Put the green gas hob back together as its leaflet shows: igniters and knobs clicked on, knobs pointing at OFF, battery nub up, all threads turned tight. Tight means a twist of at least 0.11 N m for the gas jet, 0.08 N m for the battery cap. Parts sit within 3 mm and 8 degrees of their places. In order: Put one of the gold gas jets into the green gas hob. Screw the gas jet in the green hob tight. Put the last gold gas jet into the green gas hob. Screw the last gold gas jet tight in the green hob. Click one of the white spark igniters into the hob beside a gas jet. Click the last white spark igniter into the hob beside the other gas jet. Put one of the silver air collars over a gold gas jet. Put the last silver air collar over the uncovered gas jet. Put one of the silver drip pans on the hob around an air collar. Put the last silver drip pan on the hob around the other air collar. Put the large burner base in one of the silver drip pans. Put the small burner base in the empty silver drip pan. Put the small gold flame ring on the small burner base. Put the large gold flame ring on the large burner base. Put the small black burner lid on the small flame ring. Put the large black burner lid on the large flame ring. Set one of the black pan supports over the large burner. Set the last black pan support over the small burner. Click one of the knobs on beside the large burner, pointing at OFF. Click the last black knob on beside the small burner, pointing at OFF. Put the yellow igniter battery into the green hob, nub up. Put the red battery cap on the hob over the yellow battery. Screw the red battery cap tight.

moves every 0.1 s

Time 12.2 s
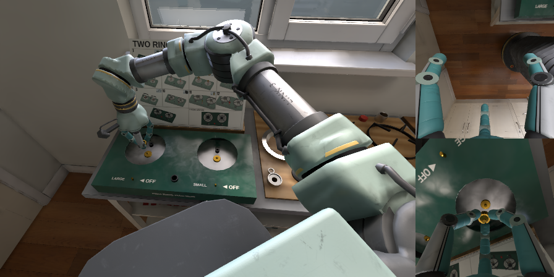C549 R442618349500600500461500592017t500483646i514508646m485509646e510541342 L373571283500600500591500542142t500582647i571459647m429459647e360529216 E475549

hold
hold
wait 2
R500505499
R498512499
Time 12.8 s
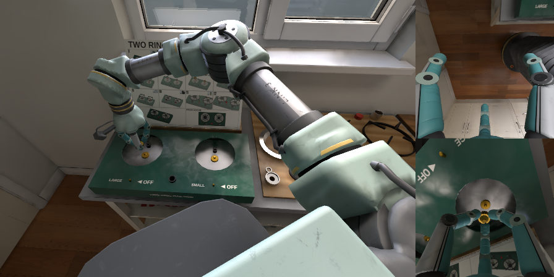C549 R440619349500600500460500592017t500483646i514508646m485509646e508541342 L373571281500600500590500543142t500582647i571459647m429459647e360529214 E475549

R498519500500499501500
R499518500
R501512500
hold
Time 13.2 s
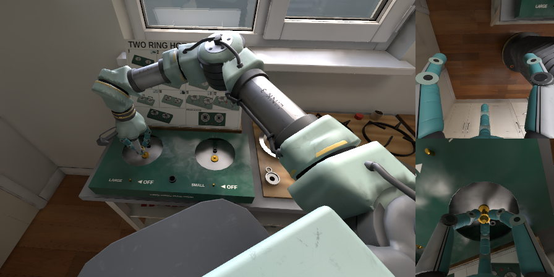C549 R439625349500600500459500591017t500483646i514508646m485509646e507545342 L373572281500600500590500543142t500582647i571459647m429459647e360529214 E475549

hold
Rt501511495m512490493
hold
hold
